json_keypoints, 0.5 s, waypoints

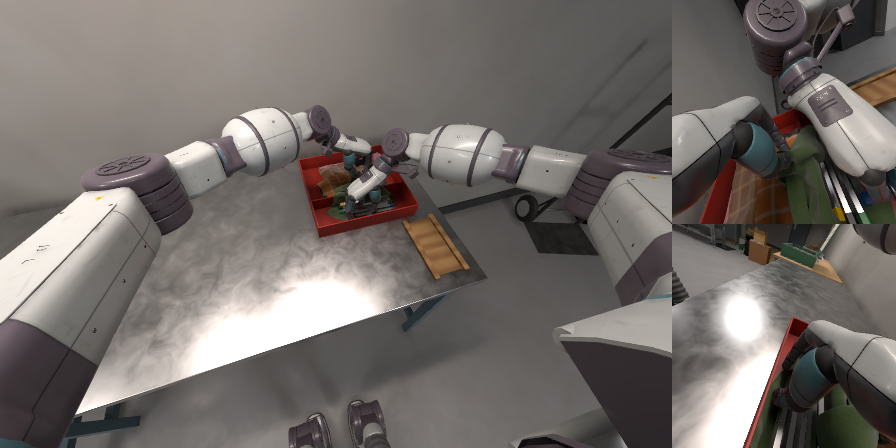R 616 -222 32, -22 2 -98, 0 100 2, 22, tips 21 29 153, 22 88 155, 9 55 93. L 749 -257 89, -13 -15 -98, -14 98 -13, 0, tips 20 -48 151, 25 -66 153, 8 -56 79. Base. Head -14 54. Camera 163 -18 673, 56 -14 -81, -25 -97 0
{"right": {"points": [642.8, -224.6, 149.0, 616.4, -243.5, 31.5, 616.3, -201.3, 32.3], "thumb": [21.2, 28.5, 153.0], "index": [22.2, 87.6, 154.7], "middle": [8.5, 54.6, 92.6]}, "left": {"points": [764.5, -238.8, 206.9, 747.7, -247.3, 88.0, 750.4, -266.9, 90.6], "thumb": [19.9, -47.9, 151.5], "index": [25.3, -66.3, 153.3], "middle": [8.5, -55.8, 78.7]}, "base": [0.0, 0.0, 0.000], "head": [-0.250, 0.951]}

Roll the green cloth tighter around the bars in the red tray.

{"right": {"points": [642.9, -215.7, 149.0, 616.7, -237.9, 31.4, 616.5, -188.9, 32.4], "thumb": [21.1, 22.9, 153.0], "index": [21.5, 93.2, 154.7], "middle": [8.5, 54.5, 92.6]}, "left": {"points": [764.6, -238.8, 207.0, 747.8, -247.3, 88.0, 750.6, -267.0, 90.7], "thumb": [24.8, -75.5, 139.8], "index": [30.0, -40.7, 141.0]}, "base": [0.0, 0.1, 0.000], "head": [-0.248, 0.951]}
